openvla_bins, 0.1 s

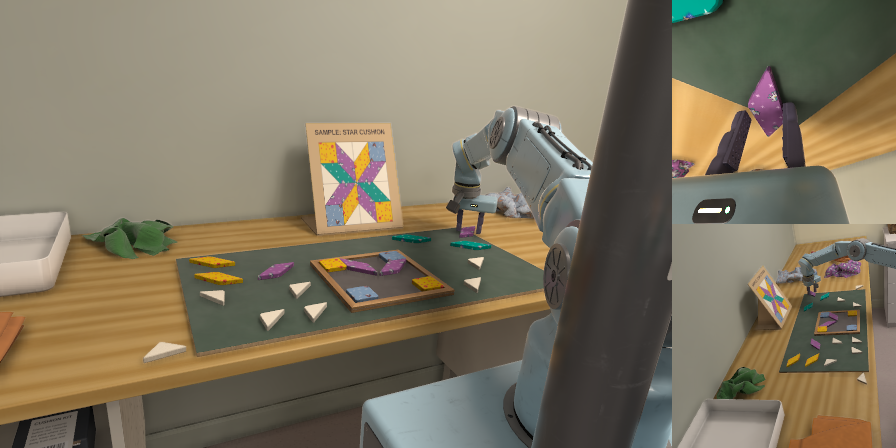R 328 6 1211, -1 91 41, -94 -15 31, 38. Base. Camera 405, 4 -95 -32

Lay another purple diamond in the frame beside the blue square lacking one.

128 128 128 128 128 128 110 128 128 128
